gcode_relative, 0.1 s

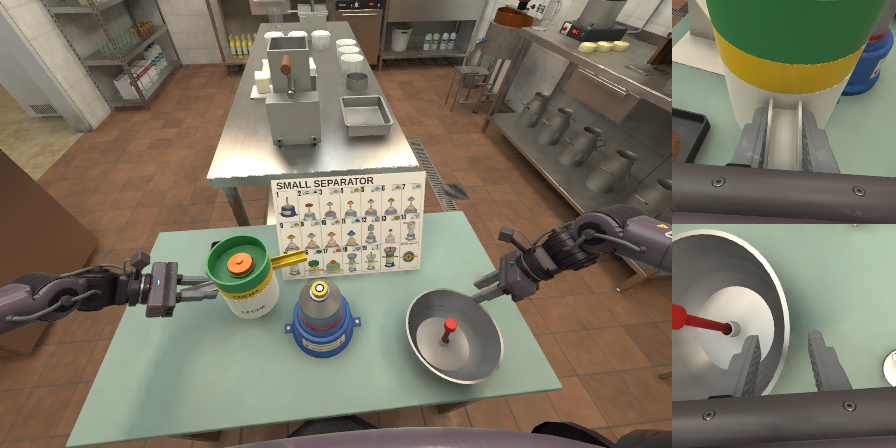R 405 -380 125, 7 47 -88, 80 -55 -22, 40. L 459 261 144, 21 -83 -52, -97 -24 0, 26. Base. Camera 133 -7 718, 66 -6 -75, -9 -100 0

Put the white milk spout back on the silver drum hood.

T2 G91 G1 X-4.9 Y-4.3 Z21.2 A0.0 B0.2 C-0.8 S0.0
